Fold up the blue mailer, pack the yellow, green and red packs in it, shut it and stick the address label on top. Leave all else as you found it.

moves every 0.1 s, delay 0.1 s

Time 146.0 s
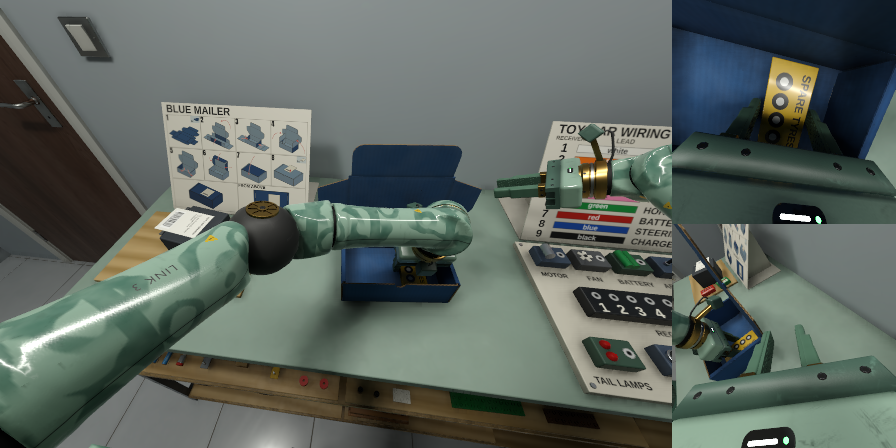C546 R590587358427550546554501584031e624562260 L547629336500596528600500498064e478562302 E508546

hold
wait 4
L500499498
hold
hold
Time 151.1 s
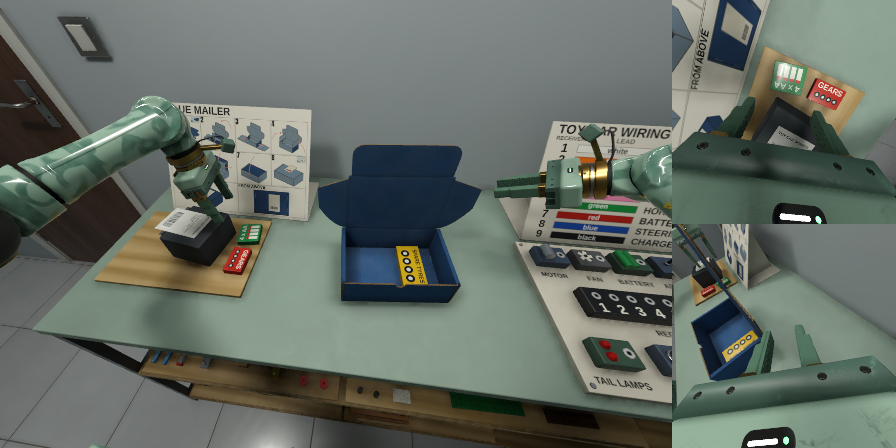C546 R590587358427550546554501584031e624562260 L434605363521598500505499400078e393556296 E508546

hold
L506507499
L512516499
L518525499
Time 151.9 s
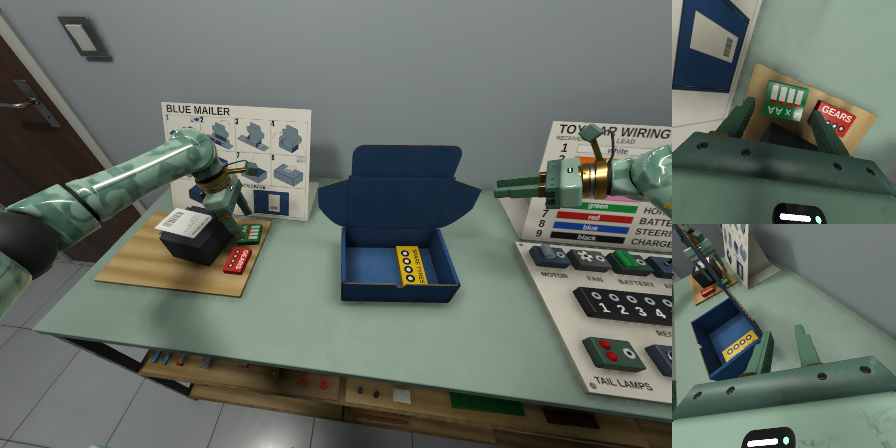C546 R590587358427550546554501584031e624562260 L443620363521598500505499400078e398562298 E508546

L501519500
L500511500
hold
hold
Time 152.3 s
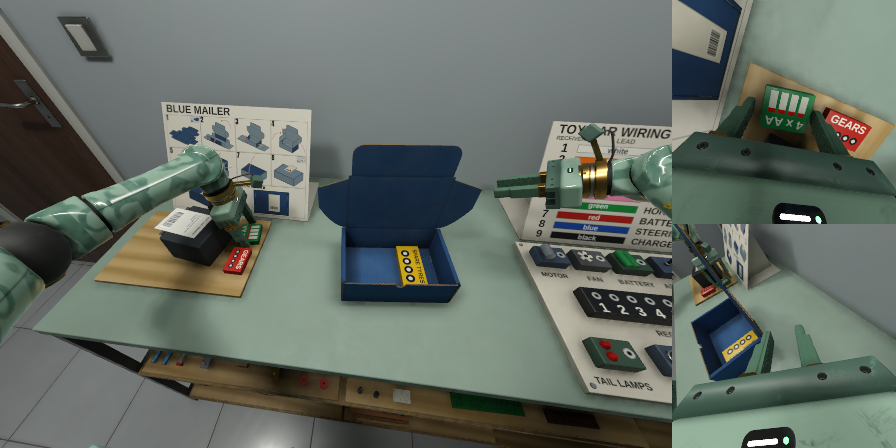C546 R590587358427550546554501584031e624562260 L444628363521598500505499400078e400566297 E508546

L500499499500500500495
hold
L500499499500500500495
hold
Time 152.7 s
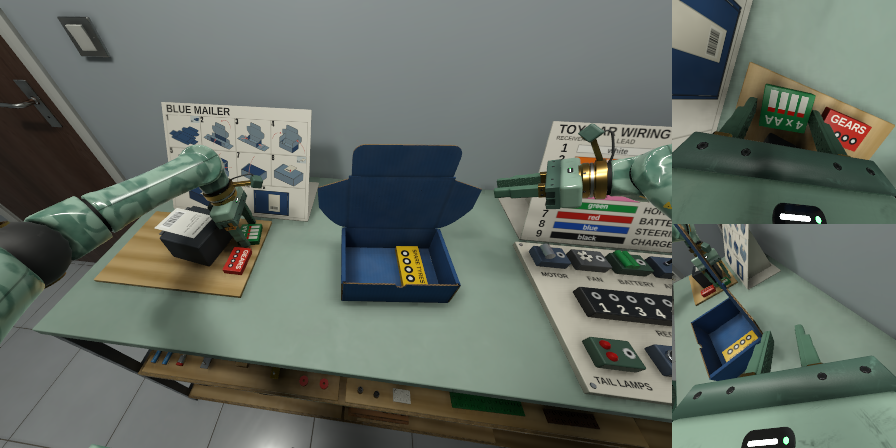C546 R590587358427550546554501584031e624562260 L444627363521598500505499400068e400567297 E508546

L500499500500500500495
hold
L500500500500500500495
hold
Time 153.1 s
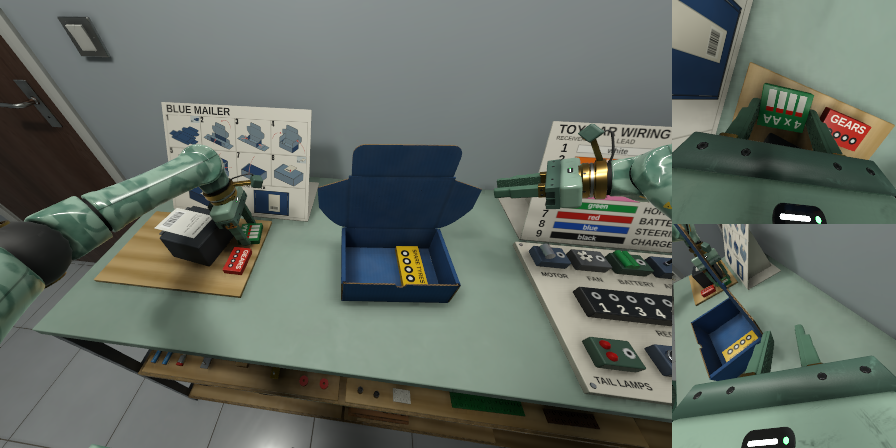C546 R590587358427550546554501584031e624562260 L444627363521598500505499400064e400566298 E508546

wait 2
L501488499
L502475500
L503461501
L504452500500500500500
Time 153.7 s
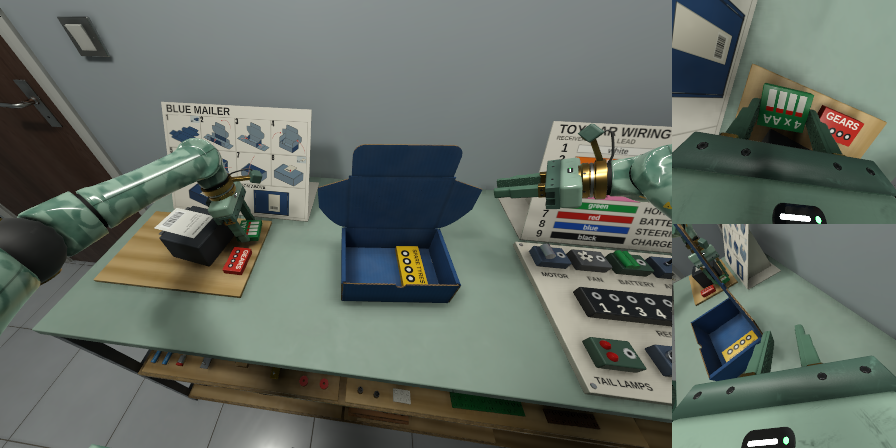C546 R590587358427550546554501584031e624562260 L444622363521598500505499400064e399564298 E508546

L507454496500497500500
L511462492500494500500
L515476489500489500500
L517489486499484500500
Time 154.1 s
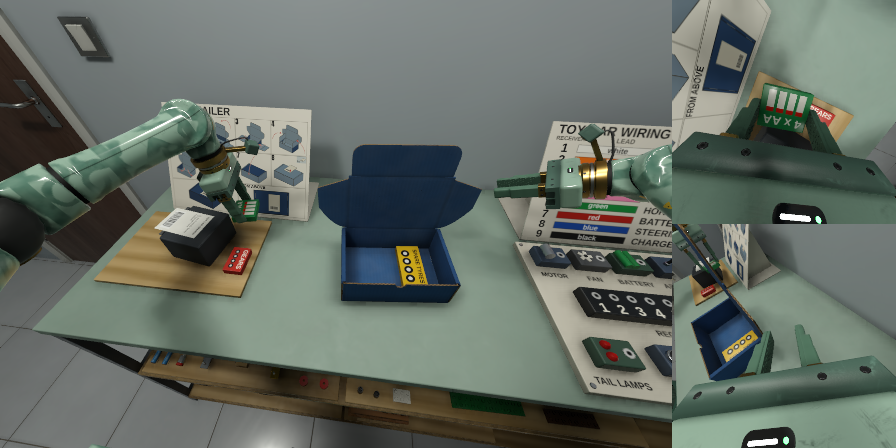C546 R590587358427550546554501584031e624562260 L448602361521598503512500401064e397555299 E508546

L518497483499481500500
L519498482500481499500
L519499481500482499500
L519499481500482500500
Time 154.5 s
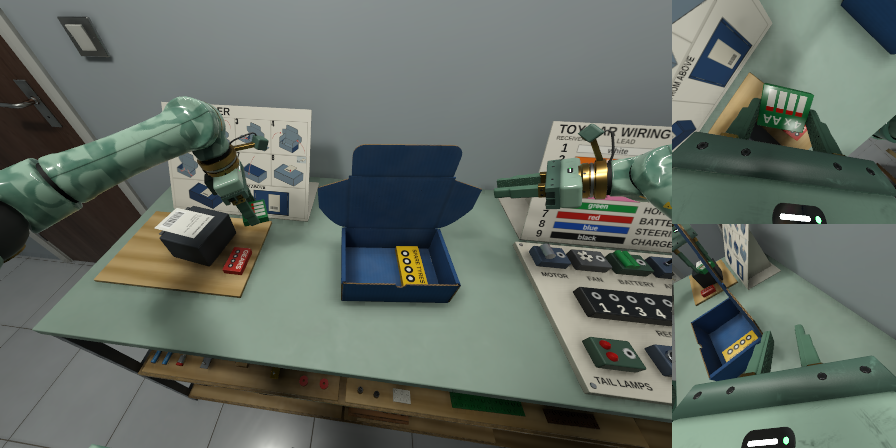C546 R590587358427550546554501584031e624562260 L455601355519598507536500407064e395554298 E508546

L519499481500481500500
L519500481499481500500
L519500482499481499500
L519499482500482499500
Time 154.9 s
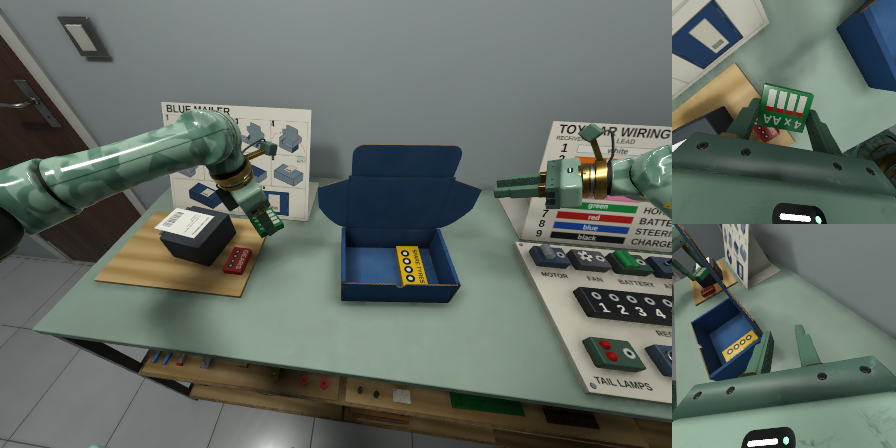C546 R590587358427550546554501584031e624562260 L464601346516598512562500421064e395553298 E508546

L520499483500482500500
L520500485500481500500
L520500488500481500500
L522500489499482500500
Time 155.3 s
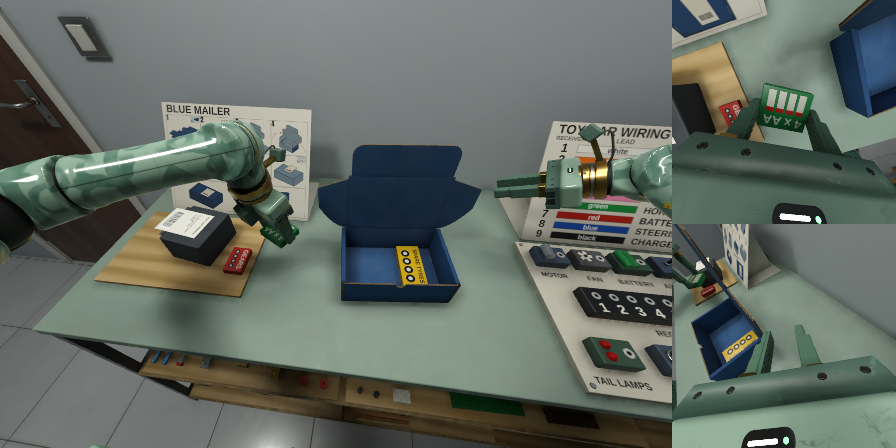C546 R590587358427550546554501584031e624562260 L472601339512598517581500442064e399551301 E508546

L530500491499483500500
L538501493500485500500
L545502498500486500500
L550503504500487499500
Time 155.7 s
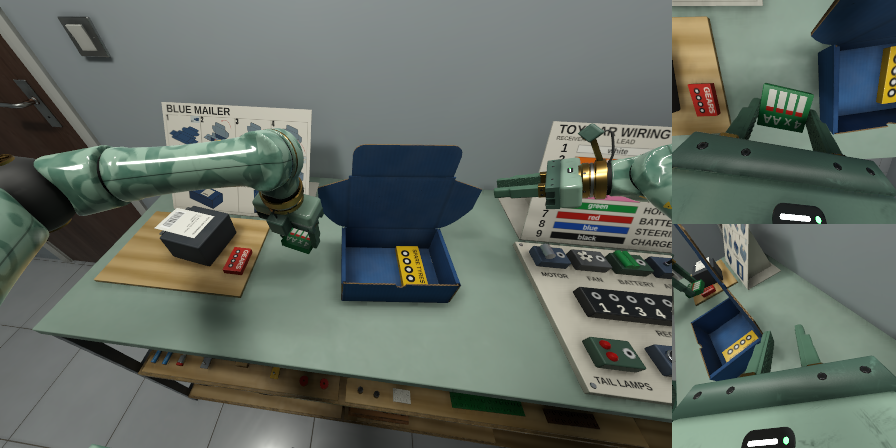C546 R590587358427550546554501584031e624562260 L486602335507598518594500465064e411549308 E508546

L552503508501489499500
L551503510501489499500
L551503510501489499500
L549503510501489500500
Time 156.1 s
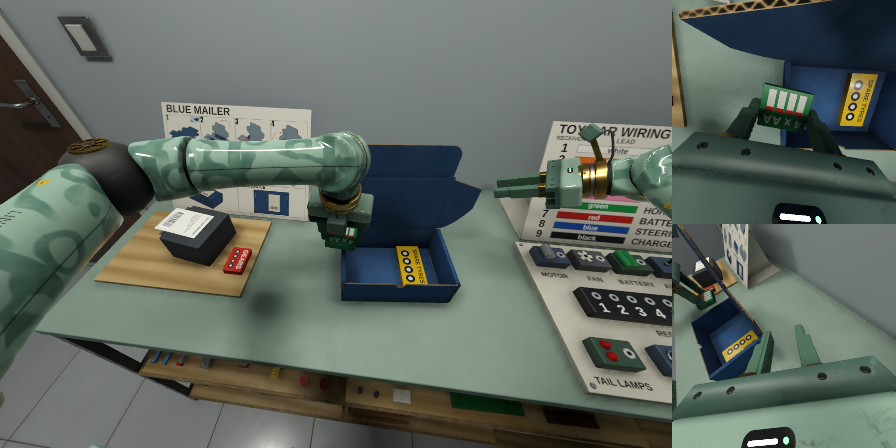C546 R590587358427550546554501584031e624562260 L511604339503598519599500486064e441547314 E508546

L540502508501491500500
L528501506501494499500
L514500503
hold
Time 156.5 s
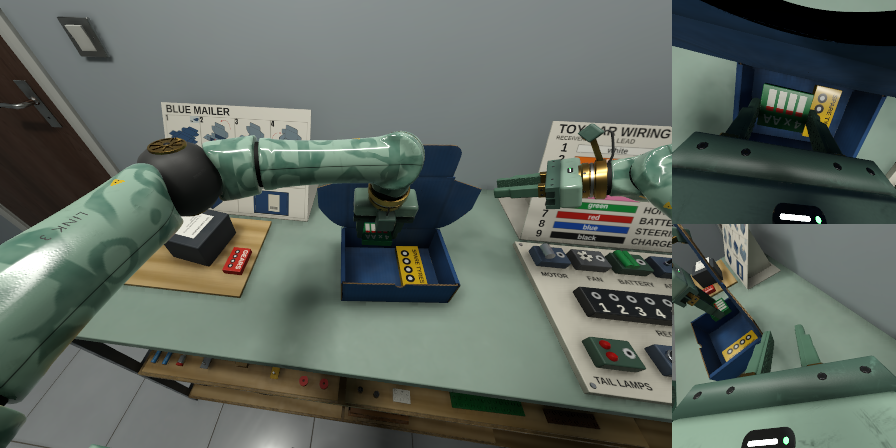C546 R590587358427550546554501584031e624562260 L526605342500598520600501497064e455547313 E508546

hold
hold
L500512502
L500525504
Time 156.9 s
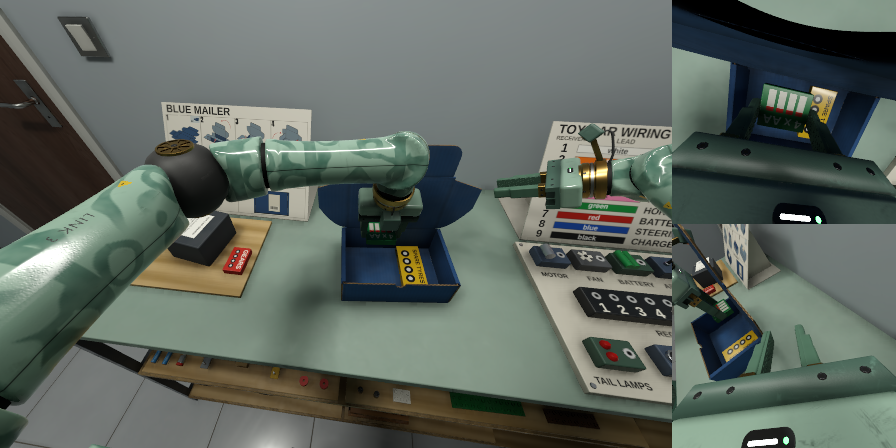C546 R590587358427550546554501584031e624562260 L527605342500598520600500497064e456548313 E508546

L500535504
L500541503
L500537501
L500528500
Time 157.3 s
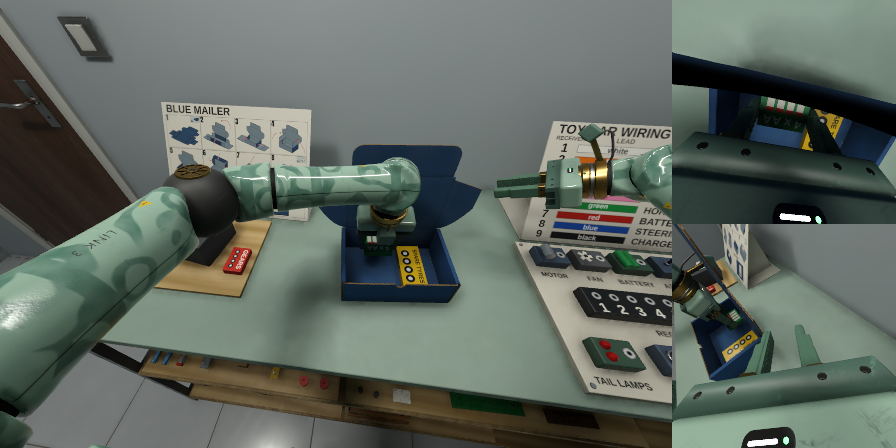C546 R590587358427550546554501584031e624562260 L527622344500598520600500498064e458559310 E508546

L500517500
L499508499
L500503499
L500503499500499500510
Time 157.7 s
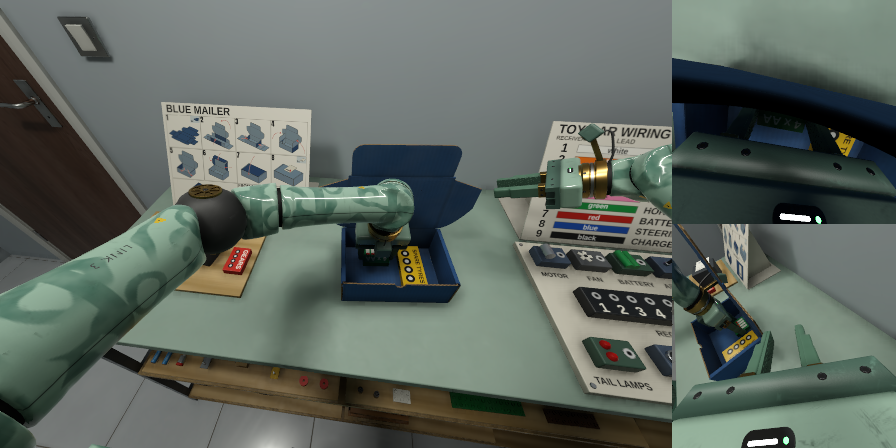C546 R590587358427550546554501584031e624562260 L527629344500598520600500497064e459562310 E508546

L500502499500499500509
hold
hold
hold
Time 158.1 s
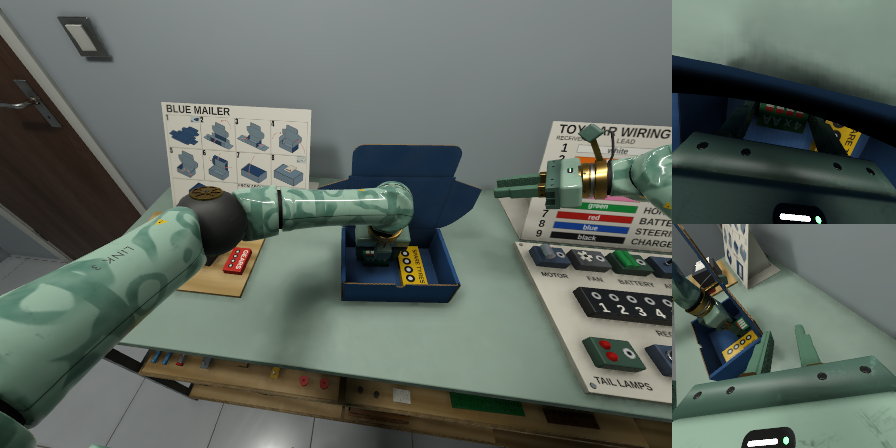C546 R590587358427550546554501584031e624562260 L527630344500598520600500498073e459562309 E508546

hold
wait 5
L499499499
hold
hold
